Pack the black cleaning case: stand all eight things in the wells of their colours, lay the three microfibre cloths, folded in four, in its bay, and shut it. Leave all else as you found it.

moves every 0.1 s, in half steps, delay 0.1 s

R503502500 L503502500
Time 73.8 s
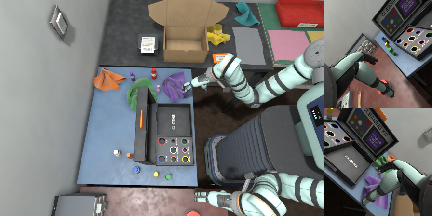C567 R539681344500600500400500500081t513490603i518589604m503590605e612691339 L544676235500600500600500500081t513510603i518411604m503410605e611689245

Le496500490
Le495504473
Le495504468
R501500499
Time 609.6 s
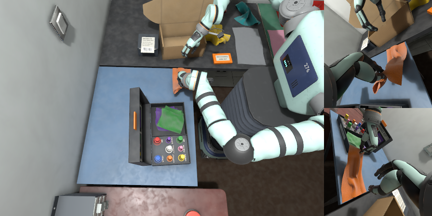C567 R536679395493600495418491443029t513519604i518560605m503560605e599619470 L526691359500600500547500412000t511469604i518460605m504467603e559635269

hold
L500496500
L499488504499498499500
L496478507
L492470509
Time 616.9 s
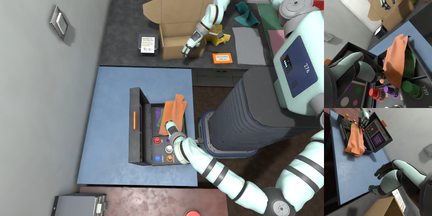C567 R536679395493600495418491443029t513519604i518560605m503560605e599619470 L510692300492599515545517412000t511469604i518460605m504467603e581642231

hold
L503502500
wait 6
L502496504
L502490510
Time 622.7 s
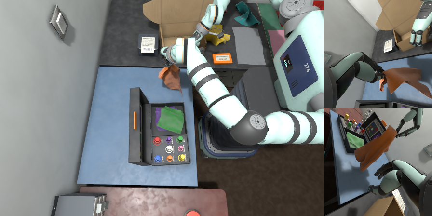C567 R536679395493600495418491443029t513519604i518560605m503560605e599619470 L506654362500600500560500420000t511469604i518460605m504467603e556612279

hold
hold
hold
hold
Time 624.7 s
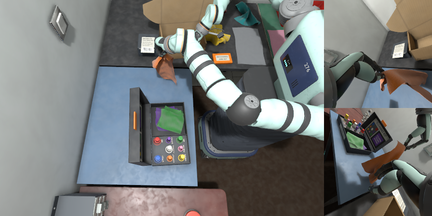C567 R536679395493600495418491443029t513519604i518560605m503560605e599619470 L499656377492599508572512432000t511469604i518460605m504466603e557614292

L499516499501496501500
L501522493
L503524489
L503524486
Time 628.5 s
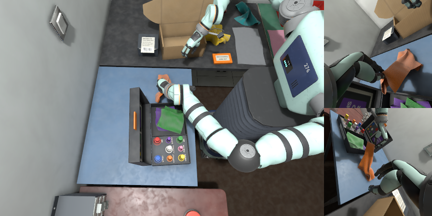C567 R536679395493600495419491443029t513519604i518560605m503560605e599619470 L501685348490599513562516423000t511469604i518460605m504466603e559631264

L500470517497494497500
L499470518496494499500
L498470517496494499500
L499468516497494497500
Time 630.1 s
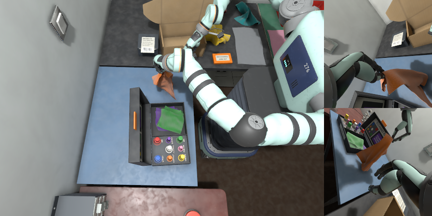C567 R536679395493600495419491443029t513519604i518560605m503560605e599619470 L499661359496600504574506433000t511469604i518460605m504466603e556613278

L503494500499498501500
hold
L503500497500500500500
hold
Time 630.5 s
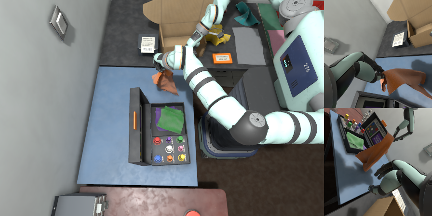C567 R536679395493600495418491443029t513519604i518560605m503560605e599619470 L499659359496600503574505433000t511469604i518460605m504466603e556612279

hold
hold
hold
hold
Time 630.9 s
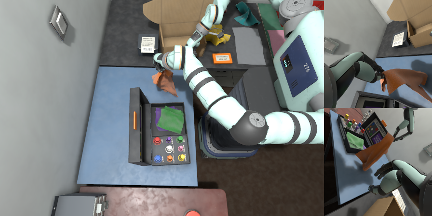C567 R536679395493600495419491443029t513519604i518560605m503560605e599619470 L499659359496600503574505433000t511469604i518460605m504466603e556612279

hold
hold
hold
hold
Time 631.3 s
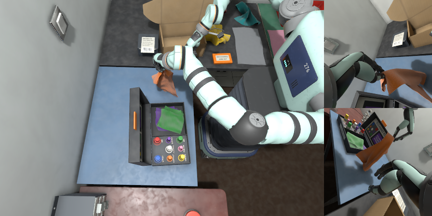C567 R536679395493600495418491443029t513519604i518560605m503560605e599619470 L499660359496600503574505433000t511469604i518460605m504466603e556612279

hold
hold
hold
hold
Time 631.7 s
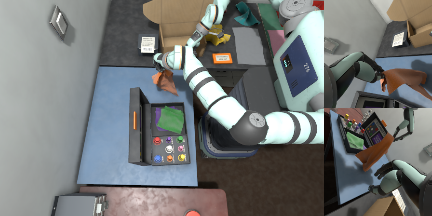C567 R536679395493600495418491443029t513519604i518560605m503560605e599619470 L499660359496600503574505433000t511469604i518460605m504466603e556612279

hold
hold
hold
hold
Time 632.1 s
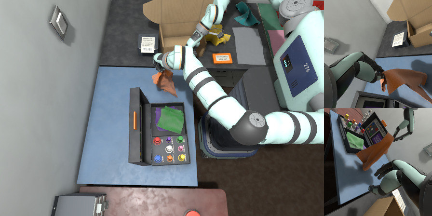C567 R536679395493600495418491443029t513519604i518560605m503560605e599619470 L499660359496600503574505433000t511469604i518460605m504466603e556612279

hold
hold
hold
hold
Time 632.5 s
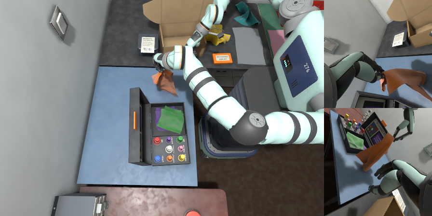C567 R536679395493600495418491443029t513519604i518560605m503560605e599619470 L499660359496600503574505433000t511469604i518460605m504466603e556612279

hold
hold
hold
hold
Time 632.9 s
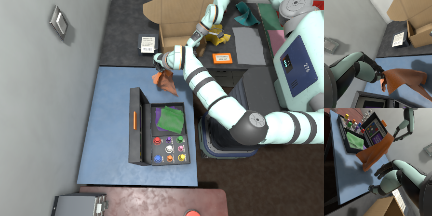C567 R536679395493600495419491443029t513519604i518560605m503560605e599619470 L499660359496600503574505433000t511469604i518460605m504466603e556612279

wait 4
L503502494
L503502491
L504504484
L502506477
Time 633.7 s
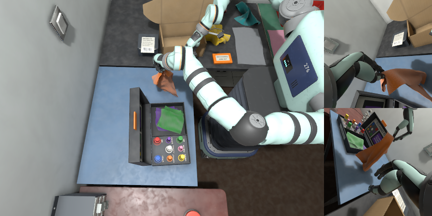C567 R536679395493600495419491443029t513519604i518560605m503560605e599619470 L499660359496600503574505433000t511469604i518460605m504466603e556612278

L502508472501500501500
L504508470
L505508469
L504508467501500501500
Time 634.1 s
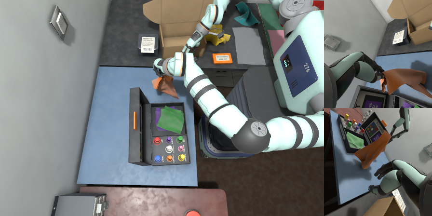C567 R536679395493600495419491443029t513519604i518560605m503560605e599619470 L499661353495600504574506433000t511469604i518460605m504466603e557613273

L505510469
L505512469
L505512469501502501500
L506512470501504501500
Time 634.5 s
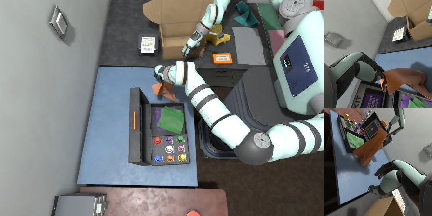C567 R536679395493600495419491443029t513519604i518560605m503560605e599619470 L499663346495600505574507433000t511469604i518460605m504466603e558614266

L506512470501504501500
L505512472501504501500
L505512472501504501500e508502477
L506514470503504500500
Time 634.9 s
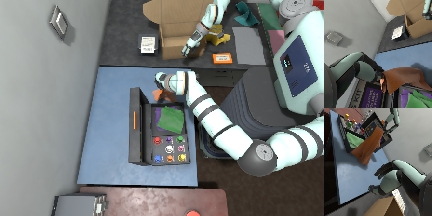C567 R536679395493600495419491443029t513519604i518560605m503560605e599619470 L500666340493600506572509431000t511469604i518460605m504466603e560616260

L506514470
L506516473501504501500
L506518473
L506518473501504501500
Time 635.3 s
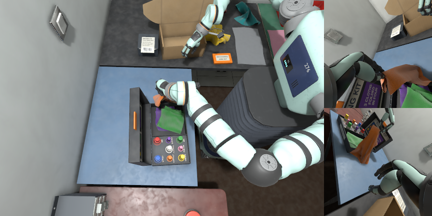C567 R536679395493600495418491443029t513519604i518560605m503560605e599619470 L501669334493599508570511429000t511469604i518460605m504466603e562618254

L507518476501506501500
L505518474501506501500
L506520473501504501500
L505520474501504501500
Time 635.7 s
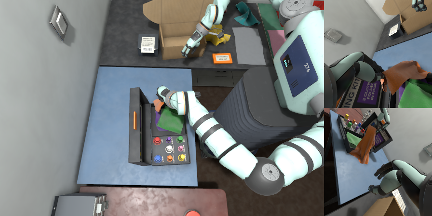C567 R536679395493600495419491443029t513519604i518560605m503560605e599619470 L502673329492599509567512427000t511469604i518460605m504466603e564620249

L507520476501506501500
L507520476
L507520476501504501500
L508522477501506501500
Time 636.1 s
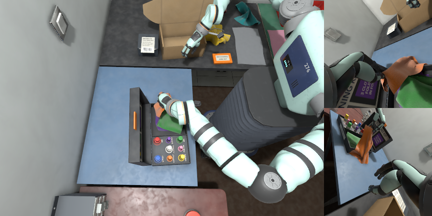C567 R536679395493600495418491443029t513519604i518560605m503560605e599619470 L503677323491599510564513425000t511469604i518460605m504466603e567623245

L508522477
L507522476501504501500
L507522479
L507522479501504501500
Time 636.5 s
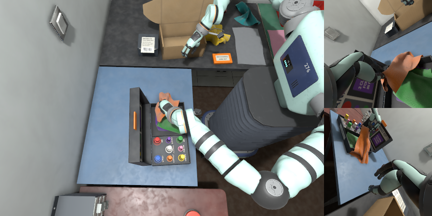C567 R536679395493600495419491443029t513519604i518560605m503560605e599619470 L504681318490599512561515422000t511469604i518460605m504466603e569627241

L508522477501504501500
L508522477503504500500
L507520479501504501500
L508520477500504500500
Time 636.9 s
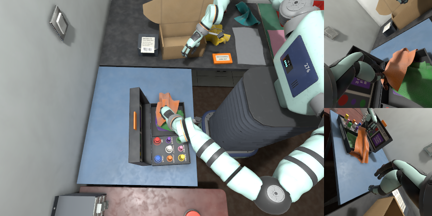C567 R536679395493600495419491443029t513519604i518560605m503560605e599619470 L505686314490599513559517421000t511469604i518460605m504466603e572630238

L508518477500504500500
L507514476501504501500
L508512474
L509508476500502500500
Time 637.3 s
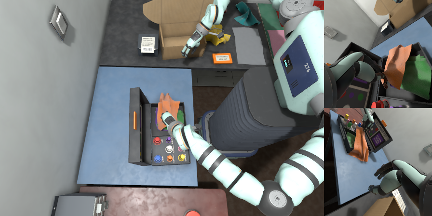C567 R536679395493600495419491443029t513519604i518560605m503560605e599619470 L506690308490598514556517419000t511469604i518460605m504466603e575633235

L509508476500504500500
L508508477
L508508480
L507504481500502500500
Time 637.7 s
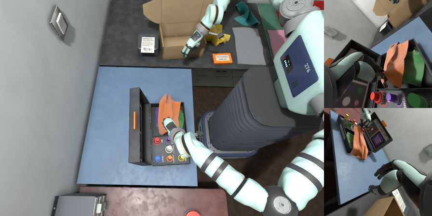C567 R536679395493600495419491443029t513519604i518560605m503560605e599619470 L508692303490598515555517418000t511469604i518460605m504466603e578634232

L505504486
L504504493
L503502497
hold
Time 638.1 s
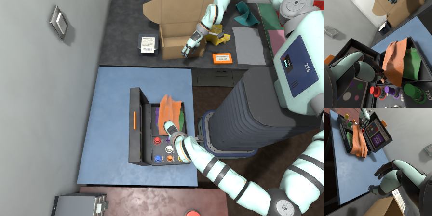C567 R536679395493600495418491443029t513519604i518560605m503560605e599619470 L508692300490598515554517418000t511469604i518460605m504466603e579635231

hold
hold
hold
L501500501
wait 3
R498504493500502500500t500497500i500503500m500503500
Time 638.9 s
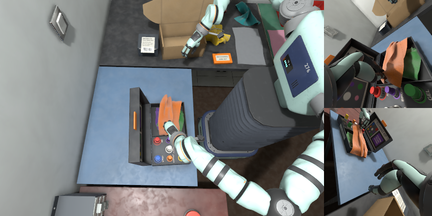C567 R536679395493600495419491443029t513519604i518560605m503560605e599619470 L508692300491598515554517418000t511469604i518460605m504466603e579635231

R494506486500506500500
R485510475499512501500m500502500
R477514464500516503500
R471518453499522504500
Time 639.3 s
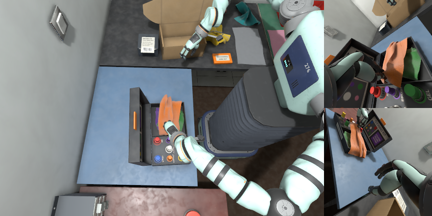C567 R534680392492600495416491447034t513516604i518562605m503563605e595622468 L508692300491598515554517418000t511469604i518460605m504466603e579635231

R466520446499526504500
R465520444500526506500e439542450
R465520444500526506500
R465520444499524504500
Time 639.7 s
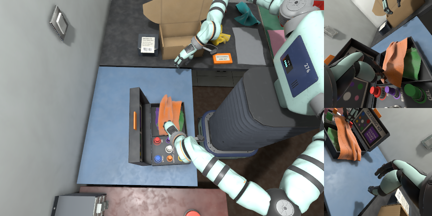C567 R526684381489599496408488463034t513516604i518563605m503563605e583632458 L508692300491598515554517418000t511469604i518460605m504466603e579635231

R465520444497524506500
R466522446499526507500
R468522447500526506500
R471522450500524503500
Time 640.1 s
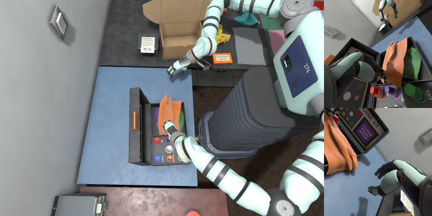C567 R518689368485599497403485482034t513516604i518563605m503563605e573642444 L508692300491598515554517418000t511469604i518460605m504466603e579635231

R474522455500522503500
R478524459499520504500
R481524462500520503500
R484526468501518501500 L503500503
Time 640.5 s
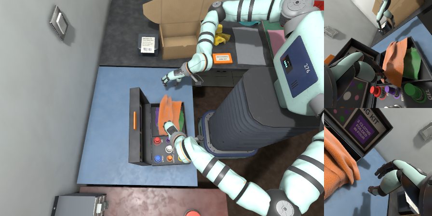C567 R511693358483599500401483499034t513516604i518563605m503563605e567649429 L508692300491598515554517418000t511469604i518460605m504466603e579635231

R484526471500516503500e487512447
R485524475499516501500
R488518478500514500500
R494512483500510500500
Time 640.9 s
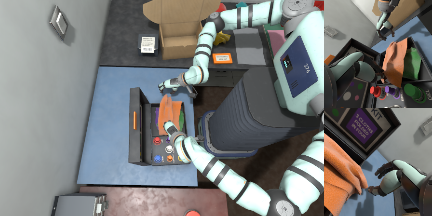C567 R507699351483599502402483512034t513516604i518563605m503563605e564653417 L508692300491598515554517418000t511469604i518460605m504466603e579635231

R497508492
R501504499499502501500
hold
R501502501
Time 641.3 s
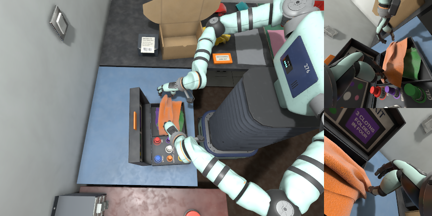C567 R506701348483599503403483517034t513516604i518563605m503563605e564654413 L508692300491598515554518418000t511469604i518460605m504466603e579635231

hold
hold
R501502501501500499500
R499506501500500494500
R494512503498500490500
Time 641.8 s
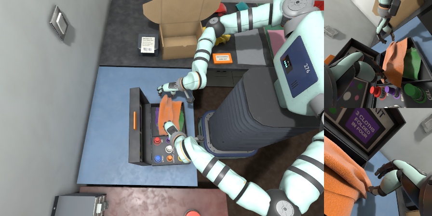C567 R506701348484599503403483517034t513516604i518563605m503563605e564654412 L508692300491598515554518418000t511469604i518460605m504466603e579635231

R493516504497500486500
R493518504497500486500
R493518504497500489500
R496518502498500493500
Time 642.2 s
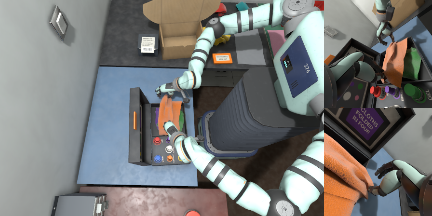C567 R504704349493600502402493517034t513516604i518563605m503563605e564654411 L508692300491598515554517418000t511469604i518460605m504466603e579635231

R501518501
R504518501
R503514503
R501510501
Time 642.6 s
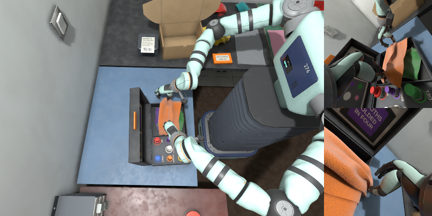C567 R504708349497600501402496517034t513516604i518563605m503563605e564655410 L508692300491598515554518418000t511469604i518460605m504466603e579635231

R503506500
hold
hold
hold
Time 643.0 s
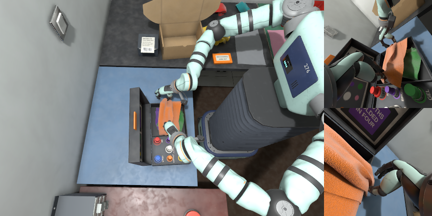C567 R504709348497600501402496517034t513516604i518563605m503563605e564655409 L508692300491598515554518418000t511469604i518460605m504466603e579635231

hold
hold
R500500506
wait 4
Rt500504500i500496500m500495500
hold
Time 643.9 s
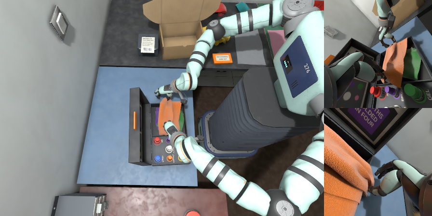C567 R503709349496600501402496517034t513516604i518563605m503563605e564655410 L508692300491598515554518418000t511469604i518460605m504466603e579635231

Ri500496500
Rt500504500i500496500m500495500
Ri500496500m500495500
Ri500496500m500495500
